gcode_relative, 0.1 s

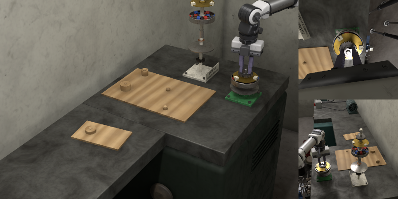R 539 -128 985, -1 0 -100, -96 27 1, 21. Base. Camera 604 1522 1856, 16 -84 -52, -99 -17 -3

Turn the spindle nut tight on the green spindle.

G91 G1 X0.3 Y0.1 Z0.0 A0.0 B-0.2 C0.2 S32.5
